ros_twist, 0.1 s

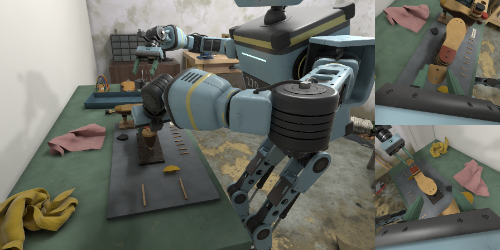R 523 -246 275, 37 65 -66, 87 -49 -1, 71. L 538 93 174, 14 -63 -76, -98 -21 0, 42. Base. Camera 574 749 501, -22 -87 -44, -97 24 1

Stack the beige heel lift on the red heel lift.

right_twist: {linear: {x: 0.000, y: 0.000, z: 0.000}, angular: {x: 0.00, y: 0.00, z: 0.00}}
right_gripper: {position: 0.071}
left_twist: {linear: {x: -0.006, y: -0.033, z: 0.073}, angular: {x: -0.03, y: 0.08, z: -0.43}}
left_gripper: {position: 0.033}
cmd_vel: {linear: {x: 0.000, y: 0.000}, angular: {z: 0.00}}
